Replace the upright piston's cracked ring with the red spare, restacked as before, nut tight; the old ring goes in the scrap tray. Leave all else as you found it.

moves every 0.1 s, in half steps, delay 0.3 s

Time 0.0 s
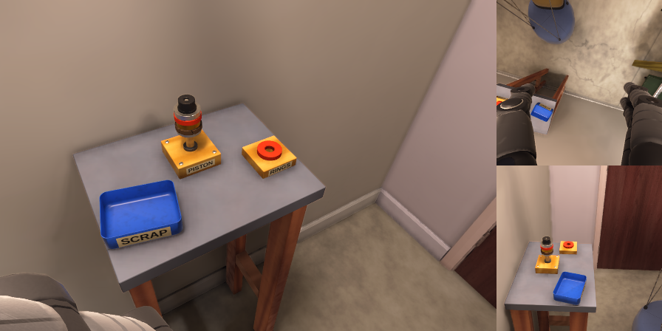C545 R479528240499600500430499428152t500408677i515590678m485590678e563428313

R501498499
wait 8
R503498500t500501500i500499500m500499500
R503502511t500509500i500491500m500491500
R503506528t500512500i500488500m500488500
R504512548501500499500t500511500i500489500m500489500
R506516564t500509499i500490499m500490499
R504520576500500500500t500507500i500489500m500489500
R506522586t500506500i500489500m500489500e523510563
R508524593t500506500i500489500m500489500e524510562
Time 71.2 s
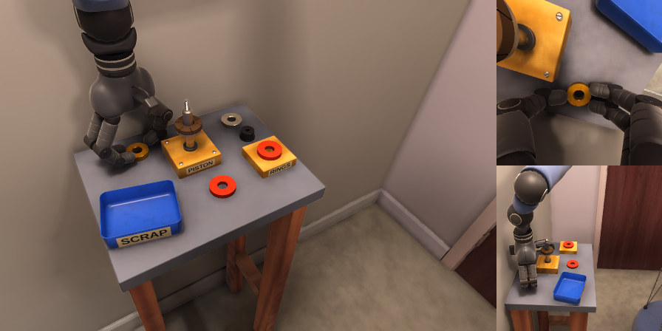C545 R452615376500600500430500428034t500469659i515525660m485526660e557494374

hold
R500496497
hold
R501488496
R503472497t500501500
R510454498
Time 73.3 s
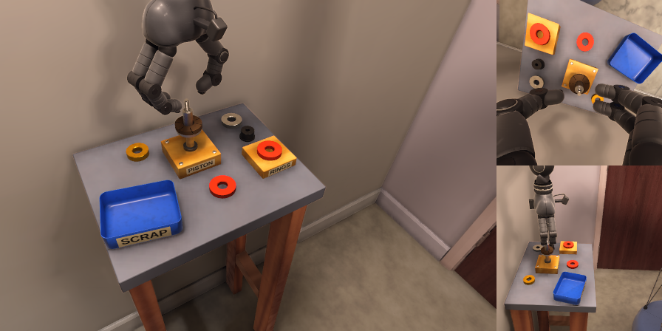C545 R479584374500600500430500428048t500464659i515534660m485535660e584471386

R501524496
hold
hold
R500498497t500503500i500496500m500496500
Rt500504500m500495500
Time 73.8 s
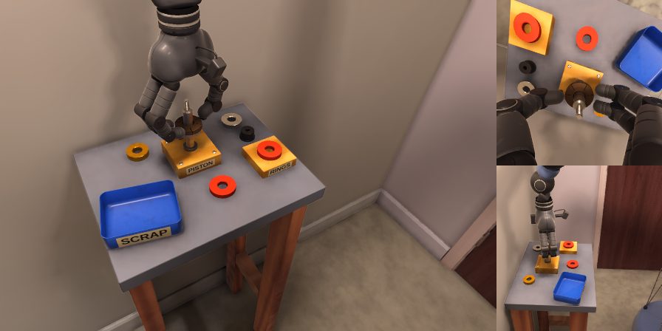C545 R479597374500600500430500428048t500464659i515534660m485535660e582478388

Ri500495500
Rt500506500i500495500m500495500
Ri500495500m500495500
Rt500500499i500495500m500495500
Rt500503498i500497498m500497498
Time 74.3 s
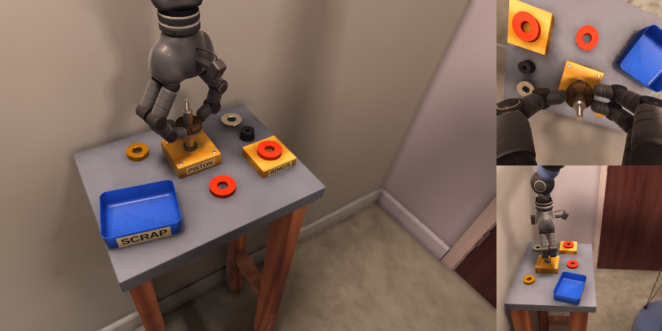C545 R479597374500600500430500428040t500468659i515530660m485530660e582478388

Rt500509495i500493496m500492496
Rt500516493i500489494m500488494
Rt500518492i500487494m500487494
Rt500519492i500486494m500485494
Ri500485494
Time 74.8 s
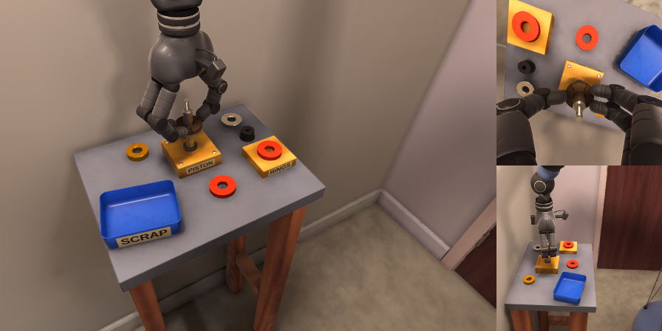C545 R479597374500600500430500428037t500469659i515528660m485528660e582478388

hold
Rm500485493
hold
hold
R500486497
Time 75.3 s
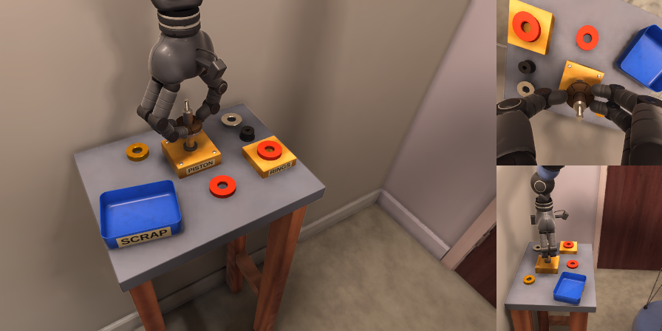C545 R479597374500600500430500428035t500470659i515528660m485528661e582478388

R500476497
R500468497
R500464497
R500460497
R500460497
R500460497
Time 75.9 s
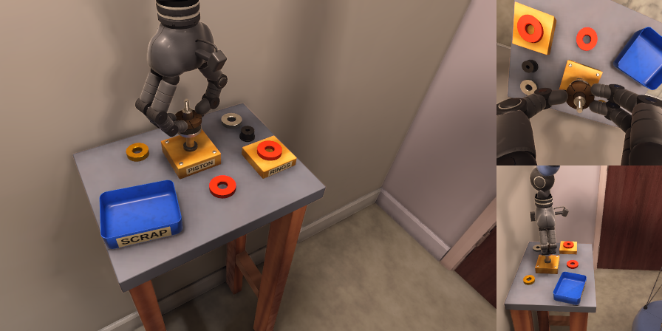C545 R479593374500600500430500428035t500470660i515527660m485528661e583477387

R500458497e500480489
R498456496e500478489
R498460493e497482489
R493472482e491486486
R488486466e480482475
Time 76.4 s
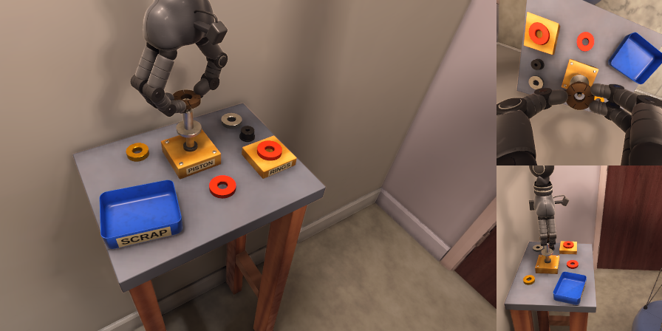C545 R479582374500600500430500428035t500470660i515527660m485528660e585471386

R481502448e470480465
R472514434e460498470
R467528424e453518477
R467542421e450530480
R469548420e447536480
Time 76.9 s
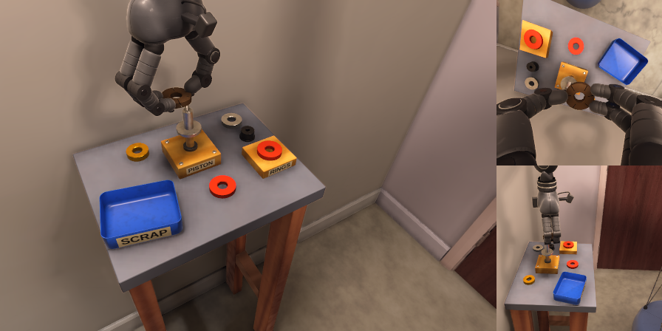C545 R475579366500600500430500428035t500470660i515527660m485528660e581464380

R470552421e447540480
R473554430e451540481
R478554442
R484546459
R491540475
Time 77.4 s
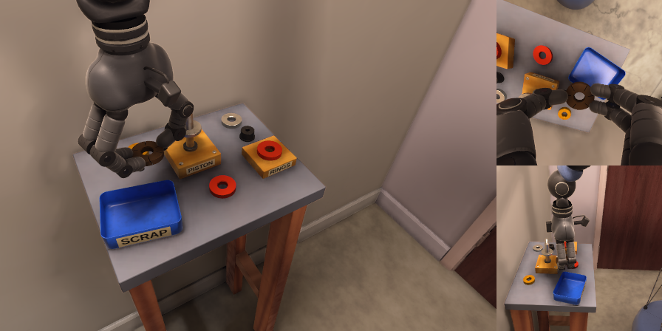C545 R466592345500600500430500428035t500470660i515527660m485528660e568471373

R497522486
hold
hold
hold
R500514494
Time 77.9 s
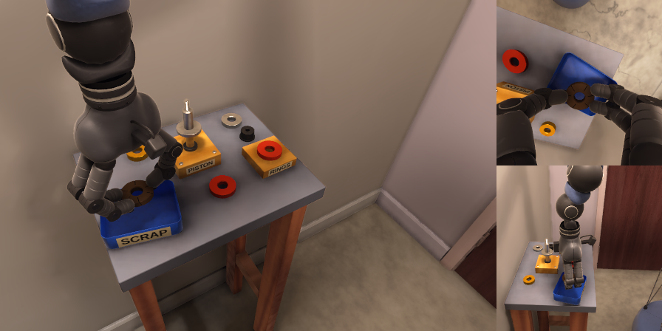C545 R463603337500600500430500428035t500470660i515527660m485528660e560479370

R500530492
R500532492
R500522494
R500510497
hold
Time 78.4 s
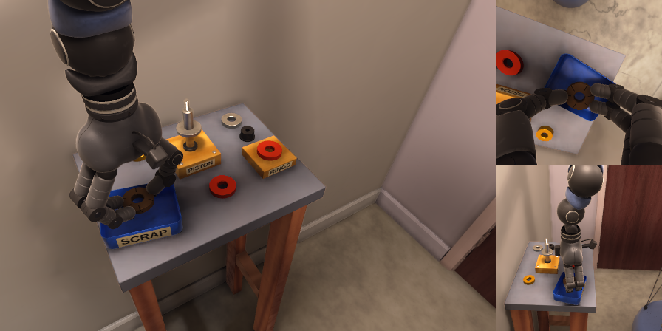C545 R463607336500600500430500428035t500470660i515527660m485528660e559481371

hold
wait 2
Rt500509495i500493497m500492497
R501494499t500499500i500499500m500499500
R500492497t500498500i500501500m500501500e498496496
R500492497t500497500i500503500m500503500
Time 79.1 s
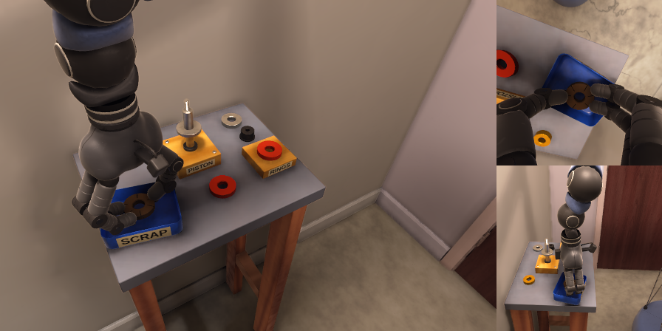C545 R463609336500600500430500428035t500470660i515527660m485528660e558483371

R501494496t500497500i500504500m500505500
R500494497t500495500i500507500m500506500
R501482499t500496500
R503470500t500498499
R511466505t500500499
